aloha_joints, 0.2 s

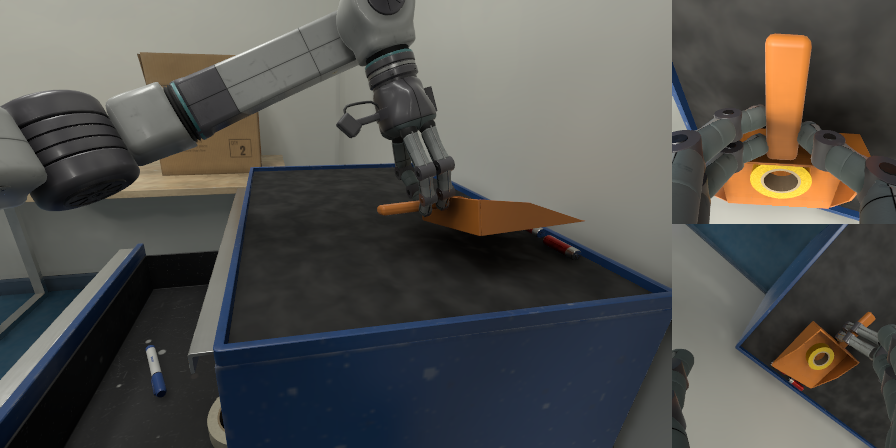R joints 156 13 -111 72 141 -102 -36, 577 -63 1260, 0 0 -100, 0 100 0, 126, tips 0 -75 146, 12 74 147, -12 74 147. L joints 92 24 -55 66 -95 100 86, 667 71 1030, 1 -37 -93, 69 67 -26, 17, tips 0 17 145, 12 -18 146, -12 -18 146. Torso joints 179. Camera 262 -63 1159, 77 52 -37, 56 -83 1
[1.609, 0.426, -0.962, 1.159, -1.653, 1.741, 1.497, 0.14, 0.000, 0.017, 0.145, 0.012, -0.018, 0.146, -0.012, -0.018, 0.146, 2.716, 0.224, -1.939, 1.251, 2.453, -1.772, -0.626, 1.00, 0.000, -0.075, 0.146, 0.012, 0.074, 0.147, -0.012, 0.074, 0.147, 0.179]

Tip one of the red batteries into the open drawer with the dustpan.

[1.586, 0.434, -0.931, 1.146, -1.611, 1.727, 1.484, 0.02, 0.000, -0.013, 0.129, 0.012, 0.009, 0.134, -0.012, 0.010, 0.133, 2.717, 0.225, -1.939, 1.252, 2.454, -1.772, -0.626, 1.00, 0.000, -0.075, 0.146, 0.012, 0.074, 0.147, -0.012, 0.074, 0.147, 0.179]
